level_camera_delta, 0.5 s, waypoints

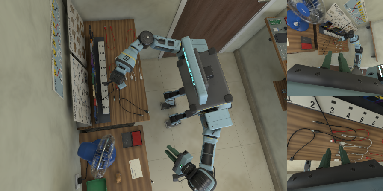R -14 1306 471, 9 98 19, -55 -11 83, 27. L 243 1005 13, -55 53 65, 20 -67 72, 22. Base. Camera 1436, 11 95 28, 99 -11 0

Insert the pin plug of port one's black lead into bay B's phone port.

R510580516497495484500 L500500500
